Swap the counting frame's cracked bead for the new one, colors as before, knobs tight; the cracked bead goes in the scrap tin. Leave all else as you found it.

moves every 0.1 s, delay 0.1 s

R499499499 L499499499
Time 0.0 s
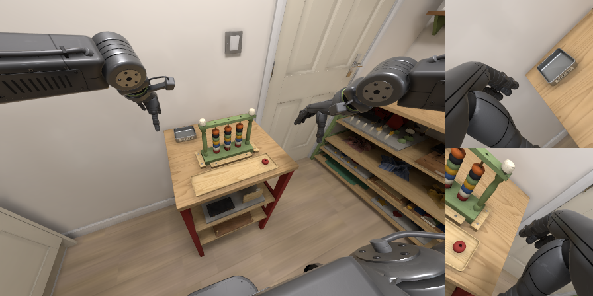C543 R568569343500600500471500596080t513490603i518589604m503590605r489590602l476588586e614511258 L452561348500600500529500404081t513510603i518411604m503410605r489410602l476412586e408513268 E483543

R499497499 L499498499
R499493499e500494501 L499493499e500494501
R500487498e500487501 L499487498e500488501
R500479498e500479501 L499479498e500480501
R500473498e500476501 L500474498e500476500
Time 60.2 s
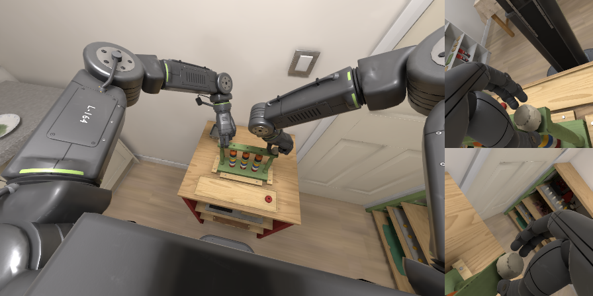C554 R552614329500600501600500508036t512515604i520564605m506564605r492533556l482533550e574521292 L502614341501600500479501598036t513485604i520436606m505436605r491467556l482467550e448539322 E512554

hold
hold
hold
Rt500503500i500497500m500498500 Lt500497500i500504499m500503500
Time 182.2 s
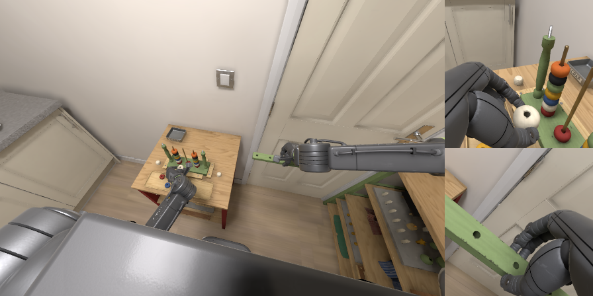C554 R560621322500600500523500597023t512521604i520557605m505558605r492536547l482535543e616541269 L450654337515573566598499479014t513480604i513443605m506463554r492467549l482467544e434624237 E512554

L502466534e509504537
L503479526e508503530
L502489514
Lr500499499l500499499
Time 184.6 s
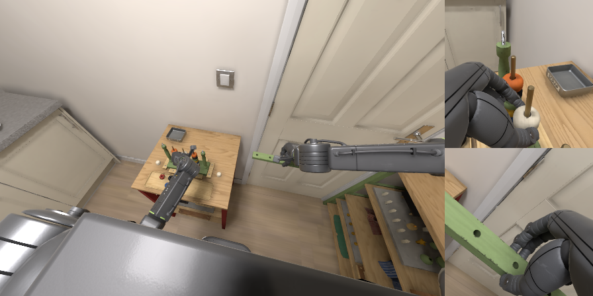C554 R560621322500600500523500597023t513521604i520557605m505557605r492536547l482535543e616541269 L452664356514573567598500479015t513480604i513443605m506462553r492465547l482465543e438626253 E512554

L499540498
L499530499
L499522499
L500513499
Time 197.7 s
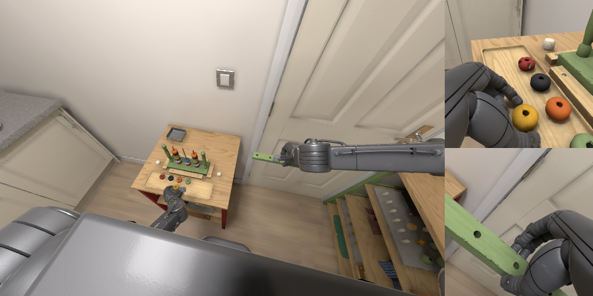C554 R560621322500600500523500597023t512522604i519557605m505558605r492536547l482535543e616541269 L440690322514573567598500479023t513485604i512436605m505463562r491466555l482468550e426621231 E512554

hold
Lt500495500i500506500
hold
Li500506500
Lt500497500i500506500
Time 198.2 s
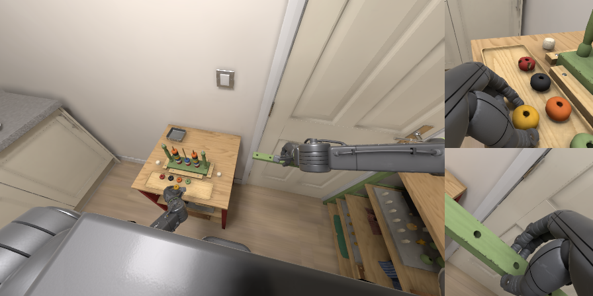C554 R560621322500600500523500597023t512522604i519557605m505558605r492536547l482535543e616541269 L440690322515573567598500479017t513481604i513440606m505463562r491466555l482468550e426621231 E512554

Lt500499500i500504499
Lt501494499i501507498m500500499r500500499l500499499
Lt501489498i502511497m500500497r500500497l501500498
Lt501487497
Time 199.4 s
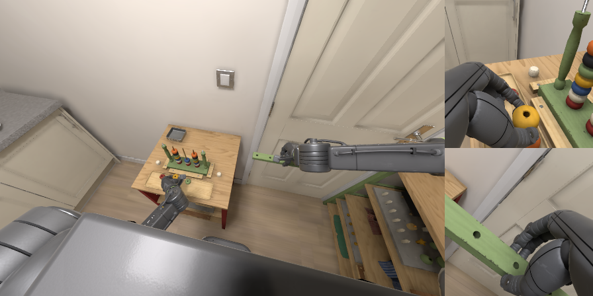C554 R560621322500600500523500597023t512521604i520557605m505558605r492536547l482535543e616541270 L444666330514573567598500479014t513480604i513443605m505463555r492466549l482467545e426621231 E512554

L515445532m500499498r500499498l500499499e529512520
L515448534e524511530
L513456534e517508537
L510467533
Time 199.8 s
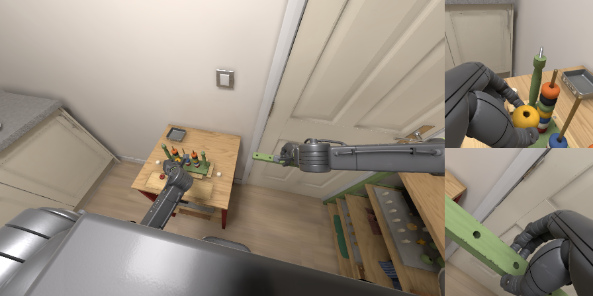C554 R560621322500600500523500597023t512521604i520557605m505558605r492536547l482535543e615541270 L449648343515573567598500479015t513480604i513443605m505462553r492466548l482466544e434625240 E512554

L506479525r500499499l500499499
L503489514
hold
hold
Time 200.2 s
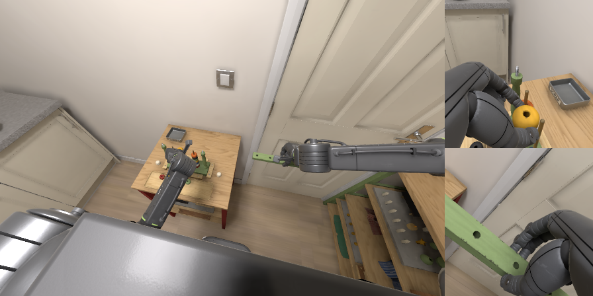C554 R560621322500600500523500597023t512521604i520557605m505558605r492536547l482535543e616541269 L451642349515573567598500479015t513480604i513443605m505462553r492465547l482465543e437626247 E512554

hold
hold
L500500505
L501500511
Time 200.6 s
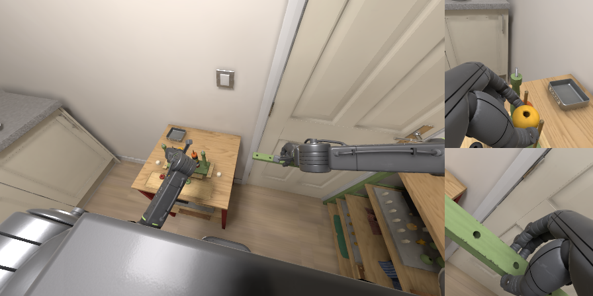C554 R560621322500600500523500597023t512521604i520557605m505558605r492536547l482535543e616541269 L451642350515573567598500479015t513480604i513443605m505462553r492465547l482465543e437626248 E512554

L501500515
Rt503516496 L501500515
L501502510
L500505504
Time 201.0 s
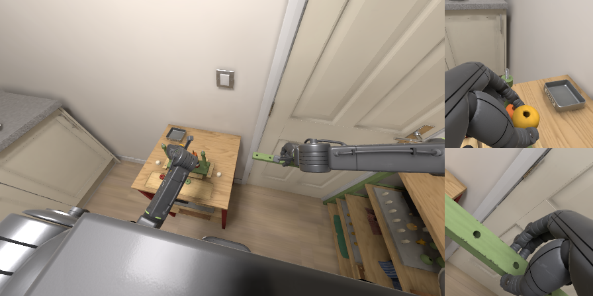C554 R560621322500600500523500597023t513522604i520557605m505558605r492536547l482535543e616541269 L452643355514573567598500479015t513480604i513443605m505462553r492465547l482465543e439626252 E512554

L500507500
L499508498
L499509499
L499512499e498500501
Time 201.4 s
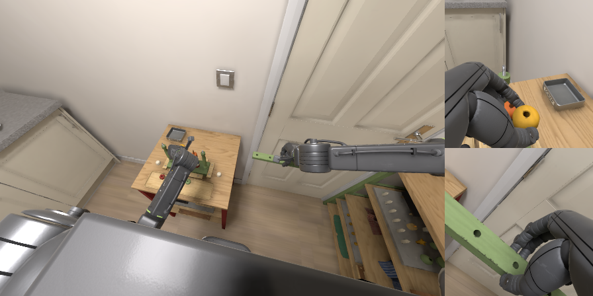C554 R560621322500600500523500597023t513522604i520557605m505557605r492536547l482535543e616541269 L452646355515573567598500479015t513480604i513443605m505462553r492465547l482465543e439626252 E512554

L500520499e498500500
L500529499e500500499
L500539499e503500499
L500544498e503500501
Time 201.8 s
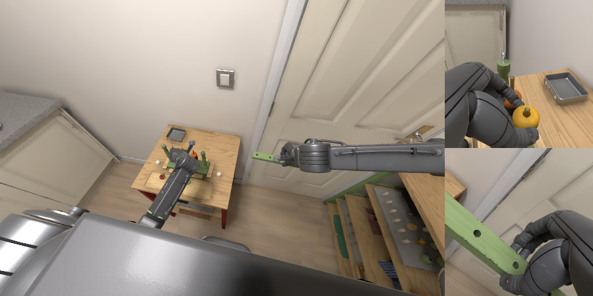C554 R560621322500600500523500597023t513522604i520557605m505557605r492536547l482535543e616541269 L452655355514573567598500479015t513480604i513443605m505462553r492465547l482465543e439626251 E512554

L500541498e498499505
L499535499e493498508
L499526499e494499508
Rt501515495 L499518499e498500506
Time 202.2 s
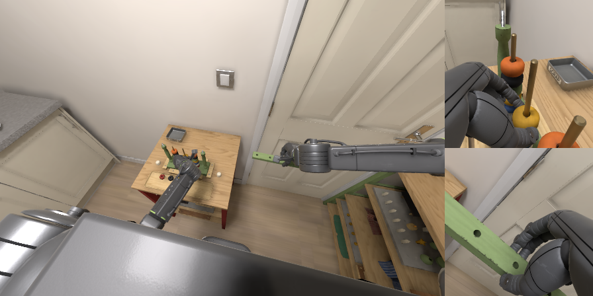C554 R560621322500600500523500597023t513522604i520557605m505557605r492536547l482535543e616541269 L452669355514573567598500479015t513480604i513443605m505462553r492465547l482465543e438626253 E512554

L499509499
Lt500488497r499499500
hold
hold
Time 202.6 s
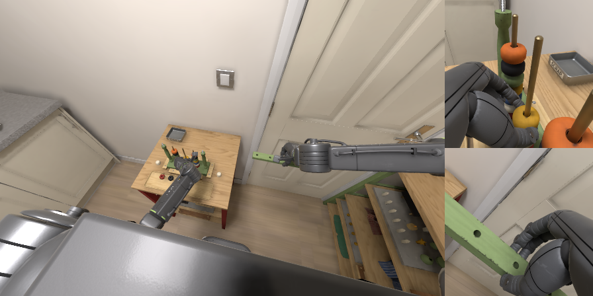C554 R560621322500600500523500597023t513522604i520557605m505558605r492536547l482535543e616541269 L452671355514573567598500479015t513480604i513443605m505462553r491464547l482465543e437625254 E512554

L500500499
Lt500491498i501509498
Lt500497499i500503499
Lt500501500i500499500
Lt500501500i500499500
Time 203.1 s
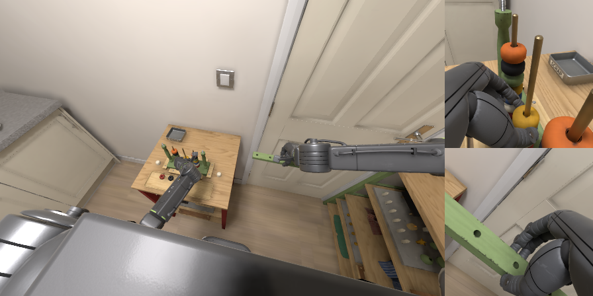C554 R560621322500600500523500597023t513522604i520557605m505558605r492536547l482535543e616541269 L452671355514573567598500479016t513481604i512442605m505462553r491464547l482465543e438625254 E512554

Lt500502500i500498500
Lt500502500i500498500
Lt500504500i500497500
Lt500502500i500497500m500501503r500501502l500500501
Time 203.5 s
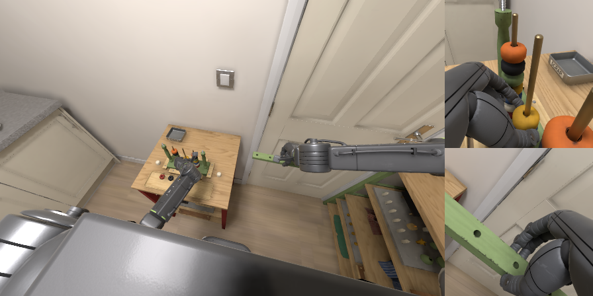C554 R560621322500600500523500597023t513522604i520557605m505558605r492536547l482535543e616541269 L452671355514573567598500479019t513483604i512440605m505462553r491464547l482465543e438625253 E512554

Lm500500505r501502503l501502503
Lm500500505r500502505l501502504
L499499497m500500505l500501502
L497497489t500501500m500501504r500500502l500500502
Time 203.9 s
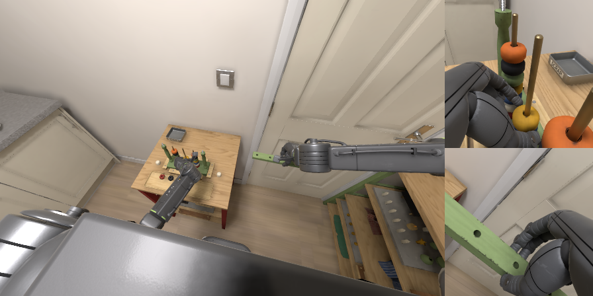C554 R560621322500600500523500597023t513522604i520557605m505558605r492536547l482535543e616541269 L452671355515573567598500479022t513484604i512437605m505462558r492466551l482467546e438625253 E512554

L495496479m500501503r500500502
L494498466m500500502
L495502457r500500502l500500501e488497465
L498512452m500500501r500500502l500500501e491496464
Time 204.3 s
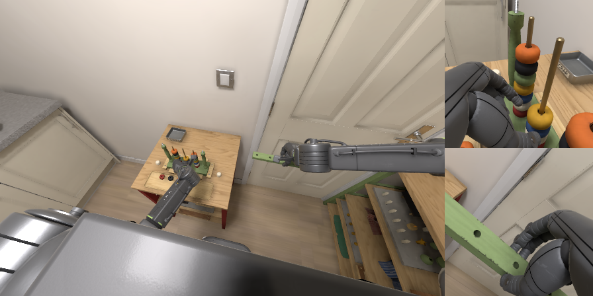C554 R560621322500600500523500597023t513522604i520557605m505558605r492536547l482535543e616541269 L450670347514573567598500479022t513485604i512437605m505463561r492466553l482467548e434625244 E512554

L503522452l500500501e496496467
L506528454l501500501e501496470
L507529457l501500501e503497474
L506524465e503497480
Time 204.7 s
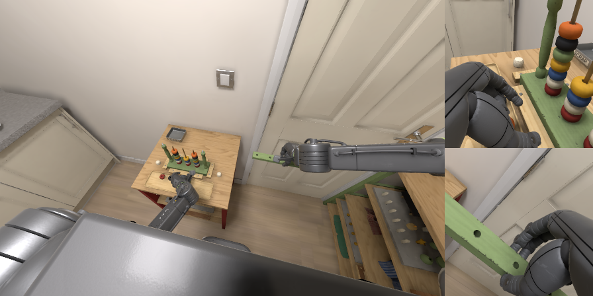C554 R560621322500600500523500597023t513522604i520557605m505558605r492536547l482535543e616541270 L451678331514573567598500479022t513485604i512437605m505464562r492466555l482467549e434624233 E512554

L504518474l500500501
L502510485
hold
hold
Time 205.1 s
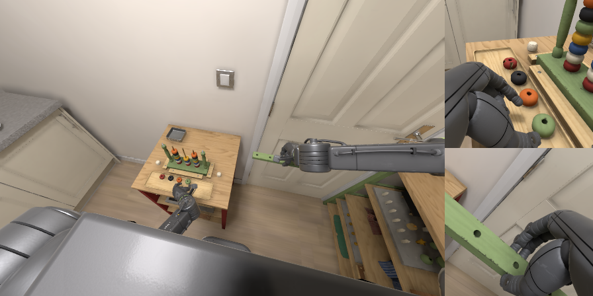C554 R560621322500600500523500597023t513522604i520557605m505558605r492536547l482535543e616541270 L453684322514573567598500479022t513485604i512437605m505464562r492466555l482467550e434623229 E512554

hold
L501504504
L502508510
L503512514
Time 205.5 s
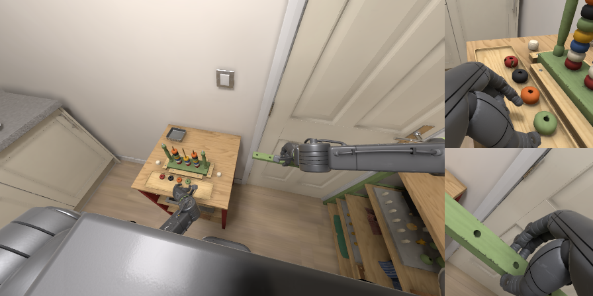C554 R560621322500600500523500597023t513522604i520557605m505558605r492536547l482535543e616541270 L453685323514573567598500479022t513485604i512437605m505464562r492466555l482467550e435624231 E512554

L503513515499500500500
L502512514
Rt500515496 L501509511
L501505506
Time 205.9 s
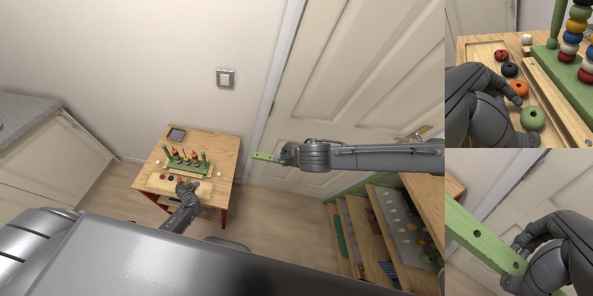C554 R560621322500600500523500597023t513522604i520557605m505558605r492536547l482535543e616541269 L454689328514573567598500479022t513485604i512437605m505464562r492466555l482467550e438625236 E512554

hold
hold
L499500499
hold
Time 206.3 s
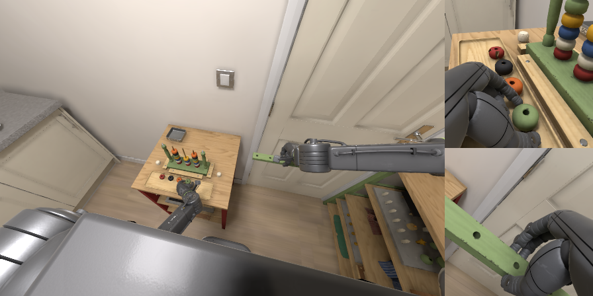C554 R560621322500600500523500597023t511521604i520557605m505558605r492536547l482535543e616541269 L454690330514573566598500479022t513485604i512437605m505464562r492466555l482467550e439625237 E512554

Lt500497500i500503500
Lt500495500i500505500
Li500505500
Rt503515496 Lt500496500i500505500
Lt500496500i500505500
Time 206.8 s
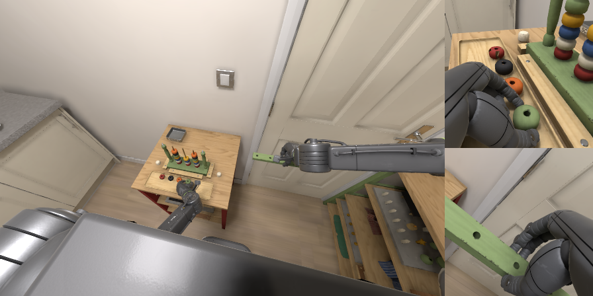C554 R560621322500600500523500597023t511521604i520557605m505558605r492536547l482535543e616541269 L454690330514573566598500479017t513481604i512441605m505464562r492466555l482467550e439625237 E512554

Lt500499500i500503500
Lt500494499i501507498m500500499r500500499l500500499
Lt501490498i502511497m500500497r500500497l501500498
L500498499t501488497i502511497
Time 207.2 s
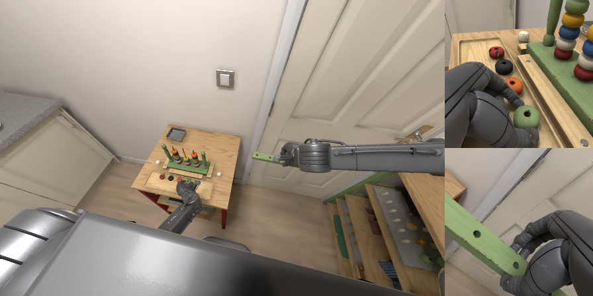C554 R560621322500600500523500597023t512521604i520557605m505557605r492536547l482535543e616541269 L454690330514573566598500479015t513481605i513443605m505464562r492466555l482467549e439625237 E512554

L500488499t501487497i501511497m500500497l501500498
L499476500m500500497r500500498l501500498
L498462503i501512497r500500498e490497493
L496452508m500500497r500500498l500500498e488497496
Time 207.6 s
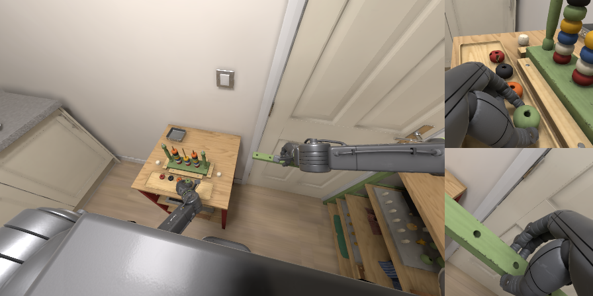C554 R560621322500600500523500597023t512521604i520557605m505557605r492536547l482535543e616541269 L454685330514573566598500479014t513480604i512443605m505463558r492466552l483467547e437625235 E512554

L494446513e488498500
L492443517501500500500m500500498r500500498l500500498e490499505
L491442520m500500498r500500498
L492442521e502501510
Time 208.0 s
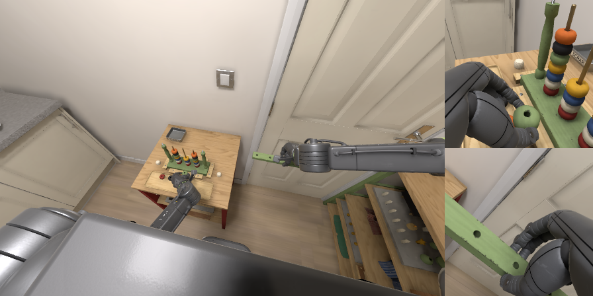C554 R560621322500600500523500597023t512521604i520557605m505557605r492536547l482535543e616541269 L452666335514574566598500479014t513480604i512443605m505463555r492467550l482467545e433624236 E512554

L493444524e510504515
L496449526m500499499r500499499l500499499e511504522
L499461527
L502473525
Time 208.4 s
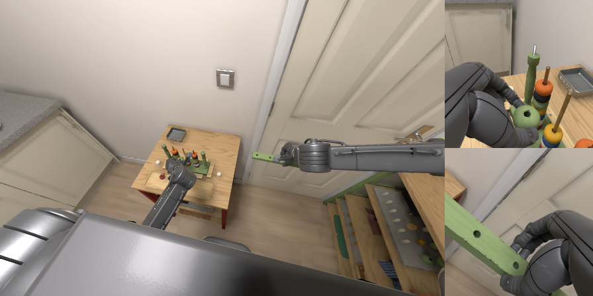C554 R560621322500600500523500597023t512521604i520557605m505557605r492536547l482535543e616541270 L450648343515573566598499479015t513480604i512443605m505463553r492466548l482467544e436625242 E512554

L502485517
L501493508
Lr500499499l500499499
hold
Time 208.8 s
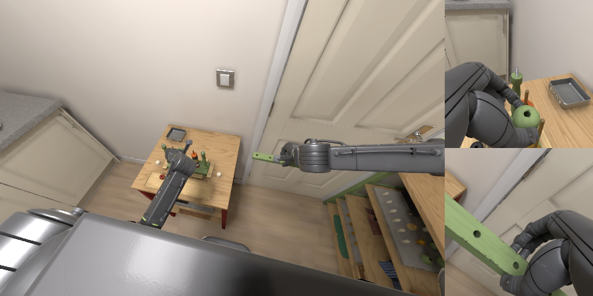C554 R560621322500600500523500597023t512521604i520557605m505557605r492536547l482535543e616541269 L451642349514573566598500479015t513480604i512443605m505462553r492466548l482466543e437626247 E512554

hold
L500500505
L501500511r499499500
L501499515
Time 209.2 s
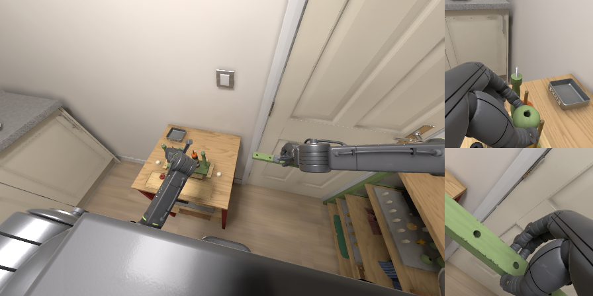C554 R560621322500600500523500597023t512521604i520557605m505557605r492536547l482535543e616541270 L451642350514573567598500479015t513480604i512443605m505462553r492465547l482465542e438626249 E512554

L501499515
L501502510
L500506504
L500508500
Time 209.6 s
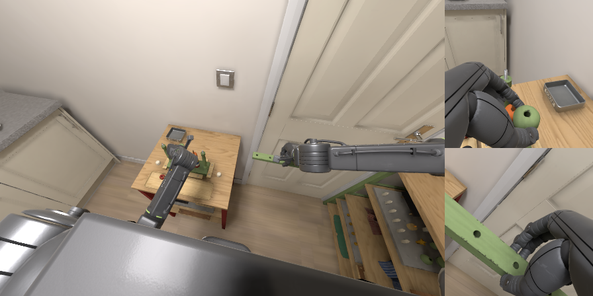C554 R560621322500600500523500597023t512521604i520557605m505557605r492536547l482535543e616541269 L452643355514573567598500479015t513480604i512443605m505462553r491464547l482465542e439626252 E512554

L499509498
L500511498
L500515499e498500500
L500526499e498500500
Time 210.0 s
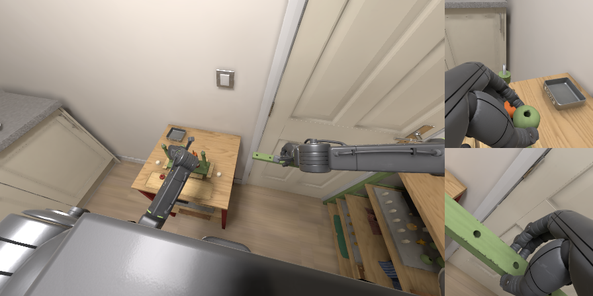C554 R560621322500600500523500597023t512521604i520557605m505557605r492536547l482535543e616541269 L452647355514573567598500479015t513480604i512443605m505462553r491464547l482465542e440626252 E512554

L499536499e500500499
L499541499e502500500
L500539499e498500504
L500530499e494499506
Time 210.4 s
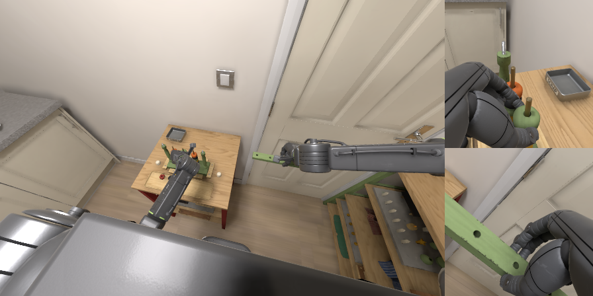C554 R560621322500600500523500597023t512521604i520557605m505557605r492536547l482535543e616541269 L452659355514573567598500479015t513480604i512443605m505462553r491464547l482465542e439626251 E512554

L499521498e493498507
L499511498e495498505
hold
hold
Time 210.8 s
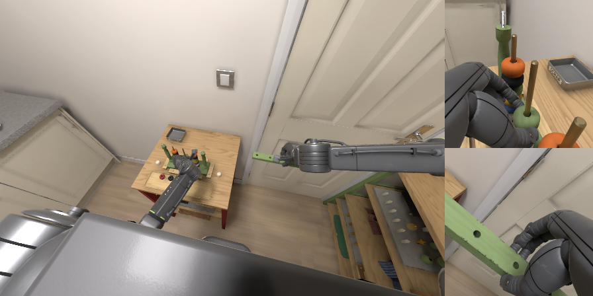C554 R560621322500600500523500597023t512521604i520557605m505557605r492536547l482535543e616541269 L452667355514573567598500479015t513480604i512443605m505462553r491464547l482465542e437625253 E512554

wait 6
Lt500494499i501506499
Lt500499500i500501500
Lt500501500i500499500
Lt500502500i500499500
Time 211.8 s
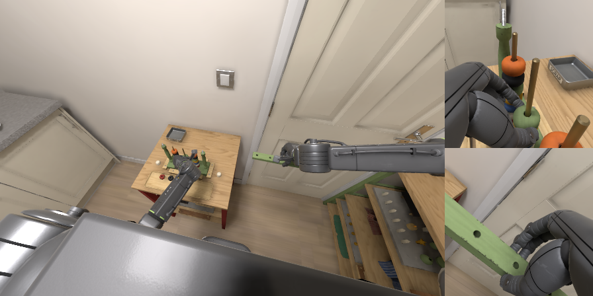C554 R560621322500600500523500597023t512521604i520557605m505557605r492536547l482535543e616542269 L452667355514573567598500479017t513482605i512441605m505462553r491464547l482465542e437625253 E512554

Lt500502500i500498500
Lt500503500i500497500
Lt500503500i500497500
Lt500502500i500497500m500501504r500500501l500501503
Lm500501506r500502505
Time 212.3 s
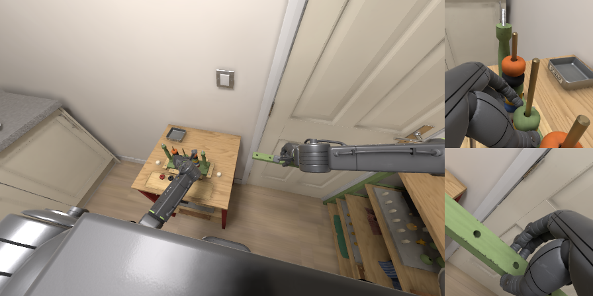C554 R560621322500600500523500597023t512521604i520557605m505557605r492536547l482535543e616542269 L452667355514573567598500479022t513485605i512438605m505463554r491464547l482465543e437625253 E512554

Lm500501506r500501504l501502505
L498498493m500500505l500501502
L496496482m500500504r500501503l500500501
L490498469l500500501
